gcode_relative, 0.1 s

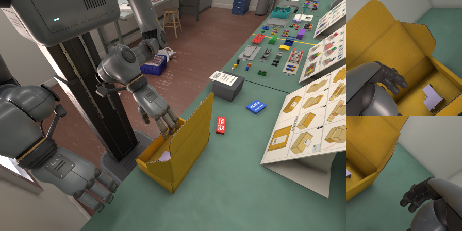R 409 -278 953, 0 0 -100, 99 17 0, 63, tips 17 7 124, 27 86 125, 6 86 125, -16 86 121. L 401 -50 937, 2 3 -100, -100 3 -2, 76, tips 17 -1 124, 28 -93 125, 6 -93 124, -17 -93 121. Base. Camera 664 -266 1347, -45 51 -73, 80 60 -6

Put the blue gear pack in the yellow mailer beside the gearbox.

T2 G91 G1 X-3.4 Y23.2 Z4.4 A1.4 B0.8 C-1.5 S76.6
T2 M100 (thumb) 0.3 1.0 -0.4
